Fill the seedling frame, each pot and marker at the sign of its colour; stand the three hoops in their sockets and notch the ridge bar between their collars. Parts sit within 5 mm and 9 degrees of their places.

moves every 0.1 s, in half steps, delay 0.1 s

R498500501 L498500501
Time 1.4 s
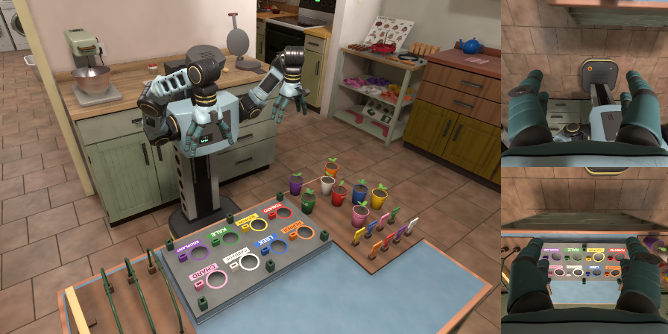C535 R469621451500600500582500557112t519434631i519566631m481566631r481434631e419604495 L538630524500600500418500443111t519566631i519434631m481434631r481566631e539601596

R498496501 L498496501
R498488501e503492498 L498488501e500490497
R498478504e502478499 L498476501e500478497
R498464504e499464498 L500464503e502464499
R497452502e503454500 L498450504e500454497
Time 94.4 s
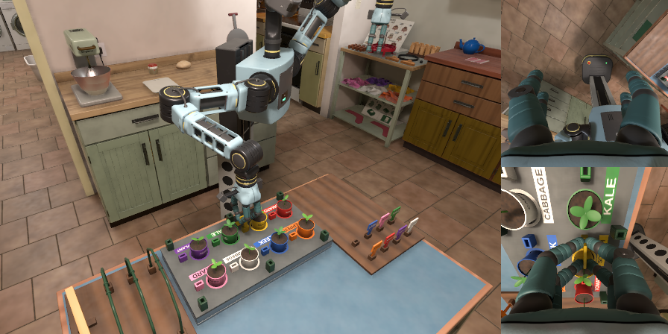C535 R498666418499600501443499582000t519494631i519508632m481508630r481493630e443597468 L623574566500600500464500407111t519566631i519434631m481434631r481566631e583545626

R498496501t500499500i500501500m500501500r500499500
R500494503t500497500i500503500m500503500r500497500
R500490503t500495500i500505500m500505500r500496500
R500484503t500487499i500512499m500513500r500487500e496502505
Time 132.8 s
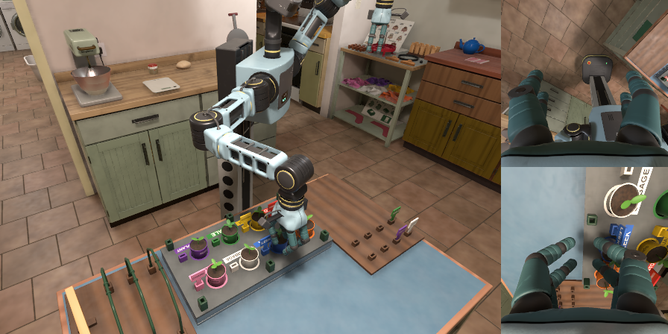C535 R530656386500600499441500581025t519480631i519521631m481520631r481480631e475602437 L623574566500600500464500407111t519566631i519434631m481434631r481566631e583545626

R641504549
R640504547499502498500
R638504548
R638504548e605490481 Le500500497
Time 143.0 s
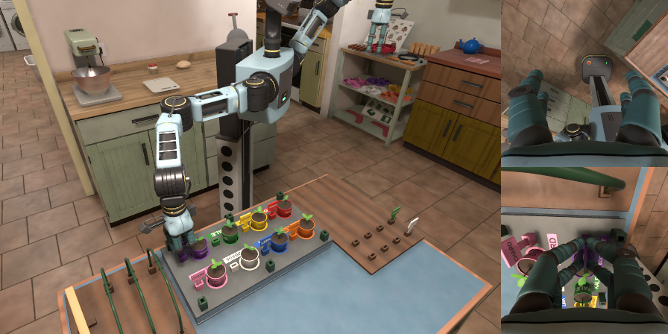C535 R454666389500600500441500581000t518494631i519510631m481508630r481492630e444603465 L623574566500600500464500407111t519566631i519434631m481434631r481566631e584545626

R500494503t500496500i500503500m500504500r500496500
R500490503t500490500i500507500m500508500r500492500
R501484502t500486499i500511499m500512500r500487500e500502500
R505466504t500490499i500507499m500508500r500492500e498496501
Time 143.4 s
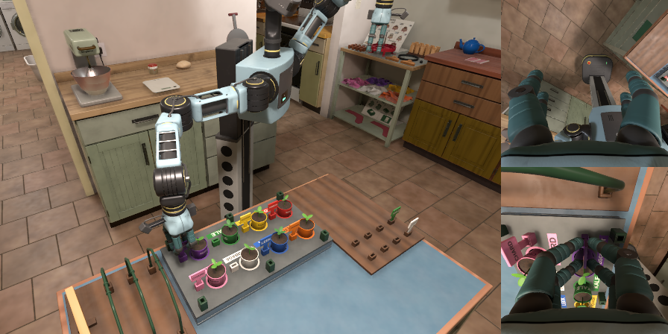C535 R454665389500600500441500581011t518487632i519515632m481513631r481487631e444603465 L623574566500600500464500407111t519566631i519434631m481434631r481566631e584545626

R515450507e498492501
R546444516t500499500r500499500e497488502
R585448525
R617462536
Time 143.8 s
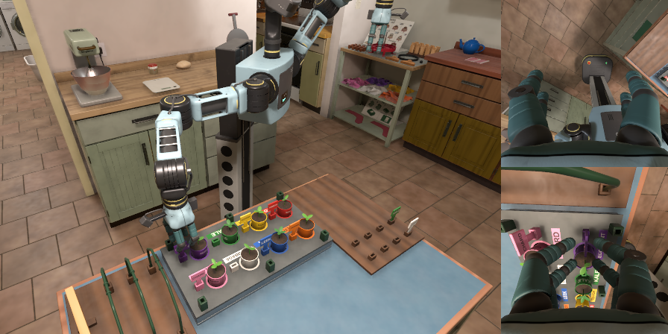C535 R458658390500600500441500581024t519480631i519520631m481520631r481480631e444601466 L623574566500600500464500407111t519566631i519434631m481434631r481566631e583545626

R637476539
R645486543e512498479
R648494544502502499500e518502470
R648498544e521506465
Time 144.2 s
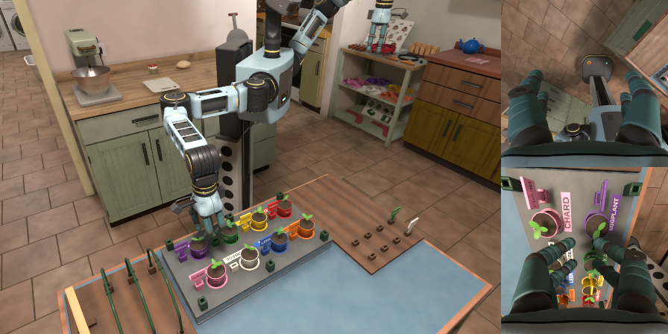C535 R476654395499600500441500581024t519480631i519520631m481520631r481480631e444600465 L623574566500600500464500407111t519566631i519434631m481434631r481566631e583545626

R648498544e530504453
R648500544e537502449
R649500545e547504439
R649502545
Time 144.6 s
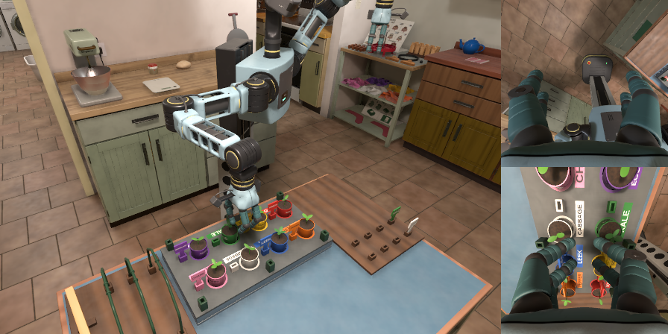C535 R502654402499600500442499581024t519480631i519520631m481520631r481480631e450600456 L623574566500600500464500407111t519566631i519434631m481434631r481566631e583545626

R648502544
R648502544499502498500
R648500544
R648500544
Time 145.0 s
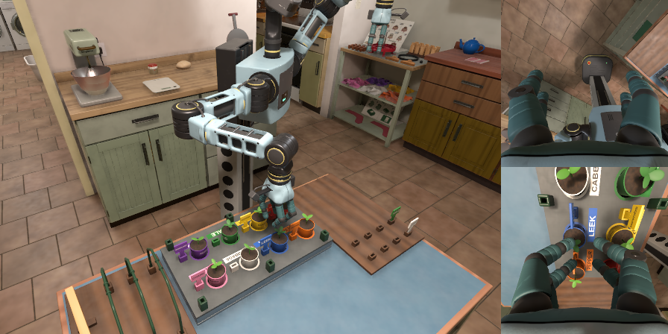C535 R522655408499600500442499582024t519480631i519520631m481520631r481480631e458600448 L623574566500600500464500407111t519566631i519434631m481434631r481566631e583545626

R648500544
R648502544
R648502544
R648500544500502497500
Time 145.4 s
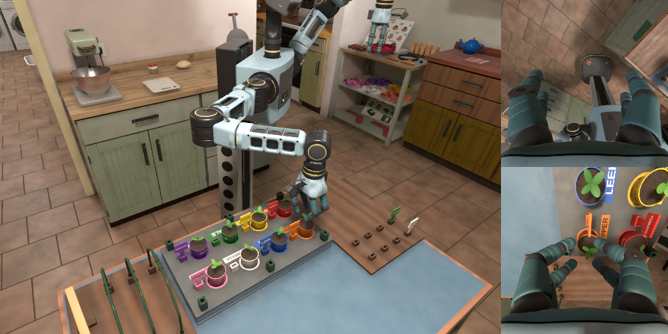C535 R545655414499600500443500582024t519480631i519520631m481520631r481480631e473600438 L623574566500600500464500407111t519566631i519434631m481434631r481566631e583545626

R646500545
R646500545
R646500545e638504482
R646502545e641500494
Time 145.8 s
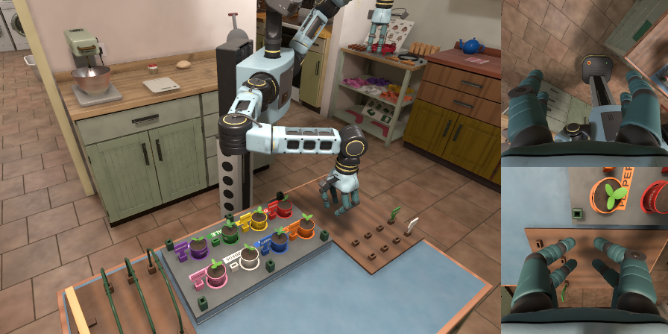C535 R568655420499600500443499582024t519480631i519520631m481520631r481480631e493602431 L623574566500600500464500407111t519566631i519434631m481434631r481566631e583545626

R646502542
R646506542
R646508542
R644516542
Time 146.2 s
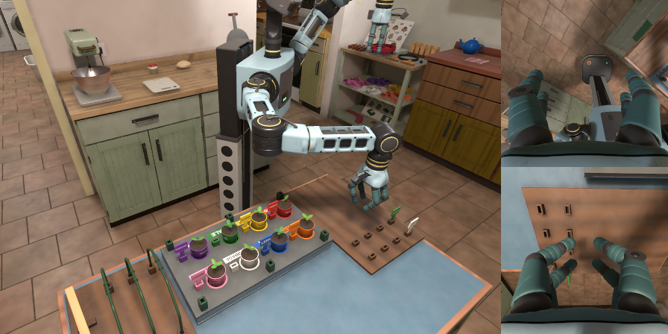C535 R594656427499600501444499583024t519480631i519520631m481520631r481480631e521602432 L623574566500600500464500407111t519566631i519434631m481434631r481566631e583545626

R638524541498502497500
R616538535
R589546527
R553538516
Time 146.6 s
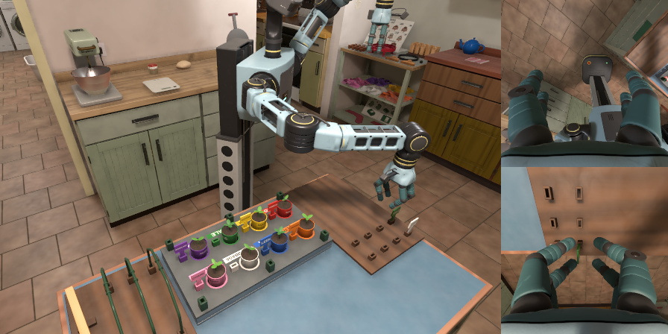C535 R614659433499600501444499583024t519480631i519520631m481520631r481480631e537604438 L623574566500600500464500407111t519566631i519434631m481434631r481566631e583545626

hold
hold
hold
hold
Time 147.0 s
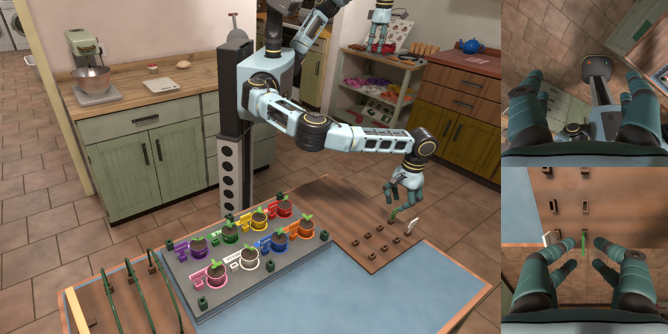C535 R621664435500600500444500583024t519480631i519520631m481520631r481480631e544606443 L623574566500600500464500407111t519566631i519434631m481434631r481566631e583545626

hold
hold
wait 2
R496498501
hold
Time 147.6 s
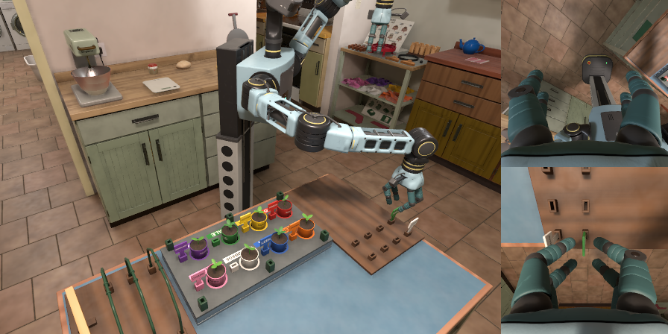C535 R620664435500600500444500583024t519480631i519520631m481520631r481480631e544606443 L623574566500600500464500407111t519566631i519434631m481434631r481566631e583545626

hold
hold
R498512501t500504500i500496500m500496500r500504500
R498528501500502500500
R500540503t500504500
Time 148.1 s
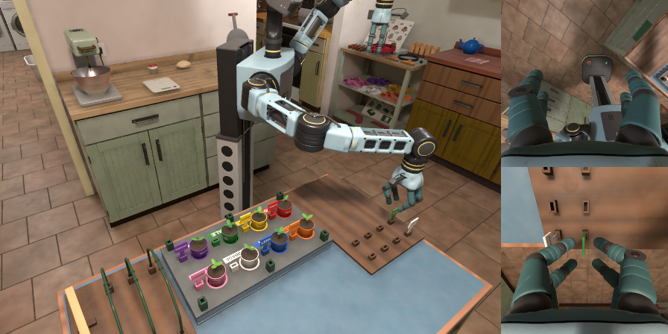C535 R620665434500600500444500583021t519482631i519519631m481518631r481482631e544606443 L623574566500600500464500407111t519566631i519434631m481434631r481566631e583545626

R498540504t500504500i500496500m500496500r500504500
R496532505t500504500i500496500m500496500
R495520504t500504500i500496500m500496500r500504500
R495510504t500504500i500496500m500496500r500504500
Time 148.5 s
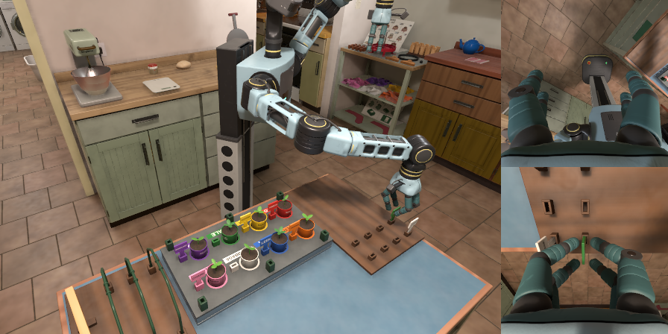C535 R620671435500600500445500583013t518486631i519515631m481514631r481486631e544608443 L623574566500600500464500407111t519566631i519434631m481434631r481566631e583545626

Rt500504500i500496500m500496500
Rt500504500i500496500m500496500r500504500
Rt500504500i500496500m500496500r500504500
Rt500504500i500496500m500496500
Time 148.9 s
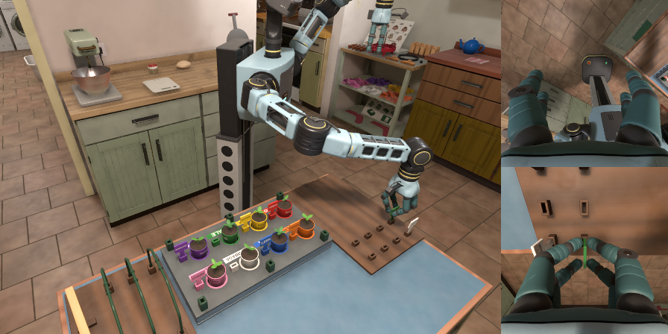C535 R620672435500600500445500583003t518491631i519510631m481510631r481490631e544609443 L623574566500600500464500407111t519566631i519434631m481434631r481566631e583545626

Rt500501500i500500501m500501500r500499500
R498494501t500503498i500494497m500494497r500505497
R496470501t500507496i500487494m500488494r500512494
R490442500t500510495i500483492m500484493r500516493
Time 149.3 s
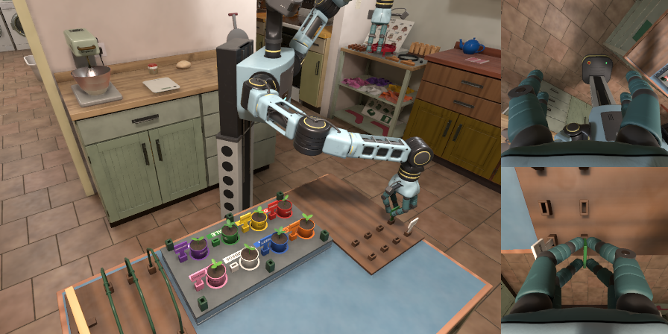C535 R620672435500600500445500583002t518492631i519510632m481509631r481491631e544609443 L623574566500600500464500407111t519566631i519434631m481434631r481566631e583545626

R466414495i500485492m500486493r500514493
R437400488r500514494
R402406480
R376422476i500486493
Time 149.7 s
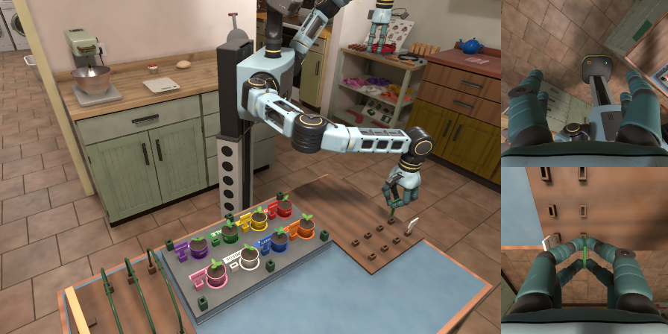C535 R615660434501600500445501583000t519493630i519508630m481507630r481492630e535603438 L623574566500600500464500407111t519566631i519434631m481434631r481566631e583545626

R360440470
R352452469
R349464468
R347470470
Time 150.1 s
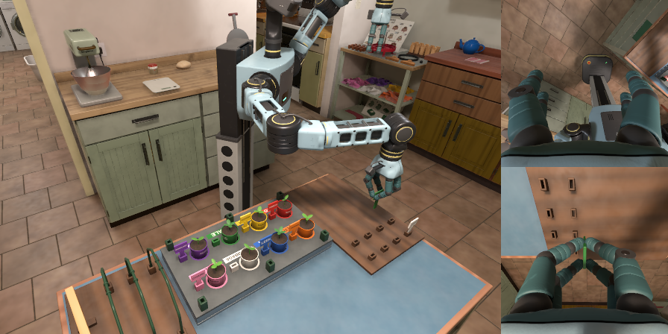C535 R594650429501600499445501584000t519493630i519508630m481507630r481492630e514601431 L623574566500600500464500407111t519566631i519434631m481434631r481566631e583545626

R347476470
R346478471
R345480469
R345478469
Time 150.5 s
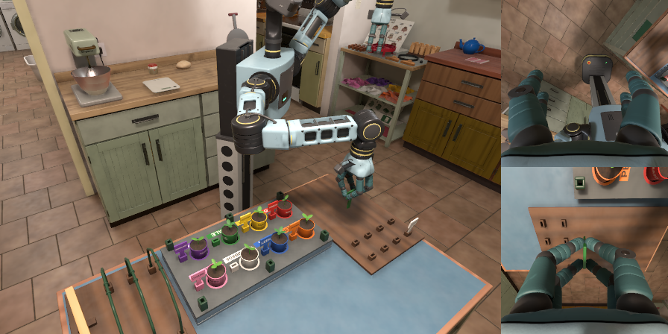C535 R571646424501600499445501584000t519493630i519508630m481507630r481492630e491600431 L623574566500600500464500407111t519566631i519434631m481434631r481566631e583545626

R345480469e369502540
R345480469e375508549
R346480471e383512560
R346480471e393514567
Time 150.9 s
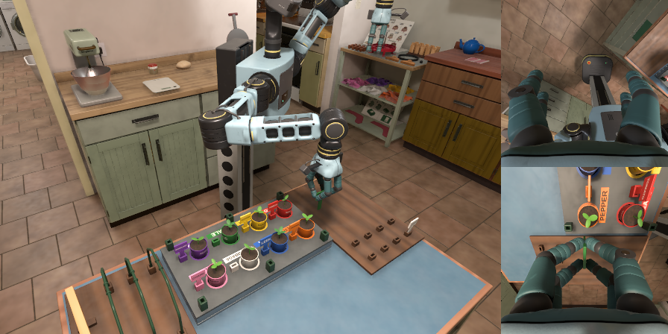C535 R550644420501600499445501583000t519493630i519508630m481507630r481492630e475600436 L623574566500600500464500407111t519566631i519434631m481434631r481566631e583546626

R346480471
R346480471e406494578 Le498498501
R346480471e413476585
R345482469e423470585
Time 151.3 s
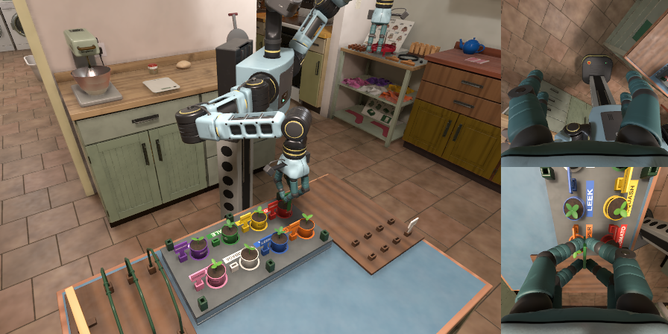C535 R526641415501600500445501583000t519493630i519508630m481507630r481492630e458602447 L623574566500600500464500407111t519566631i519434631m481434631r481566631e583545626

R346486468e434480582
R346496468e446490576
R347512470e454498573
R351530472e460504568
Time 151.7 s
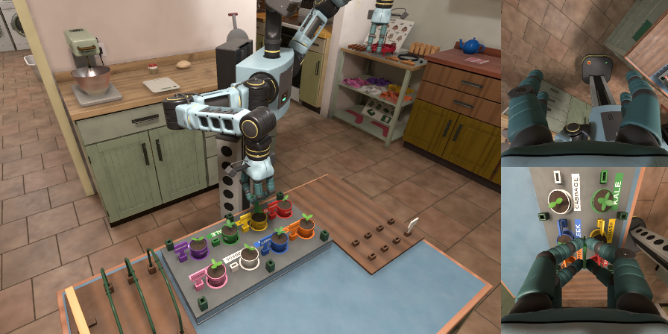C535 R503639409501600500445501583000t519493630i519508630m481507630r481492630e447599460 L623574566500600500464500407111t519566631i519434631m481434631r481566631e583545626

R366558476e469512557
R389580479e477518544
R422592487e485520528
R453586492e491520519 Le499502498
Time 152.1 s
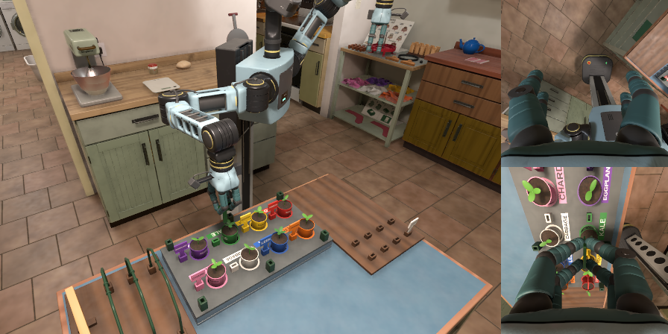C535 R480648405501600500445500583000t519493630i519508630m481507630r481492630e441601471 L623574566500600500464500407111t519566631i519434631m481434631r481566631e583546626

R477560499
R490532500
R497512502498498501500
hold
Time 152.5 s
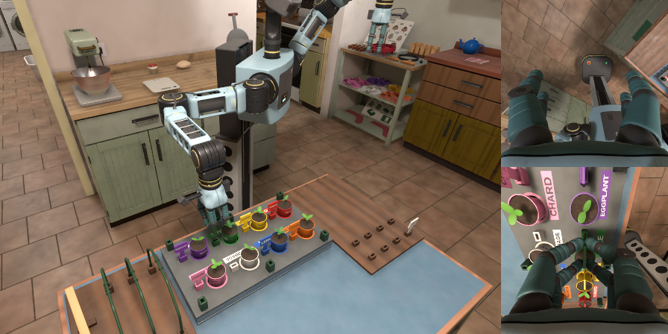C535 R476657404501600500445500583000t519493630i519508630m481507630r481492630e441603472 L623574566500600500464500407111t519566631i519434631m481434631r481566631e583546626

hold
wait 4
R501498504
hold
hold
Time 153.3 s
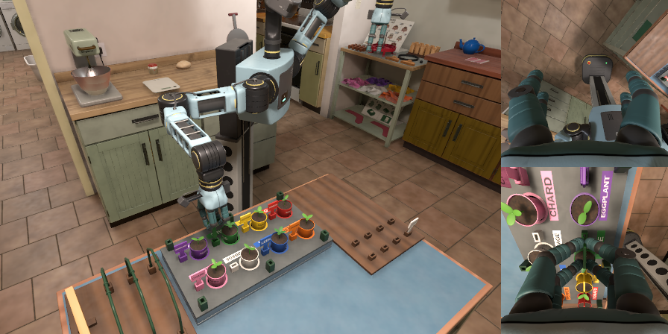C535 R476658404500600500444500583000t519493630i519508630m481507630r481492630e441603472 L623574566500600500464500407111t519566631i519434631m481434631r481566631e583546626

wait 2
R500502503500498500500
R501506502
R500510500500496500500
R498512501
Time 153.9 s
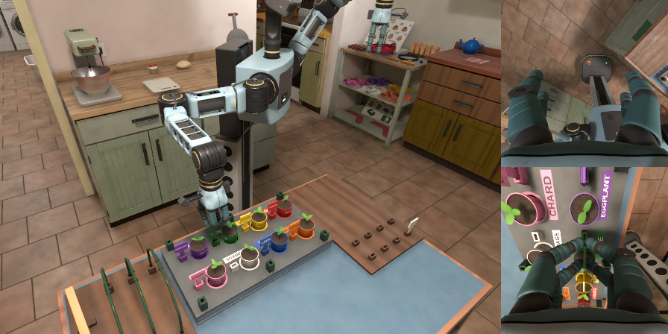C535 R476658404500600500444500583000t519493630i519508630m481507630r481492630e441603472 L623574566500600500464500407111t519566631i519434631m481434631r481566631e583546626

R498512501
R500514503500500500500
R500514503
R500514503
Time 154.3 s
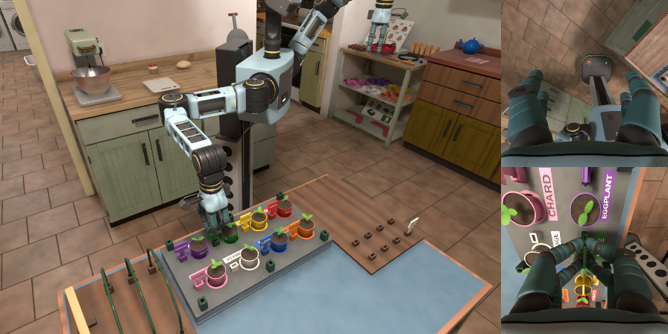C535 R476660404500600500443500582000t519493630i519508630m481507630r481492630e441603472 L623574566500600500464500407111t519566631i519434631m481434631r481566631e583546626

R500514503
R500514503
R500514503
R500514503
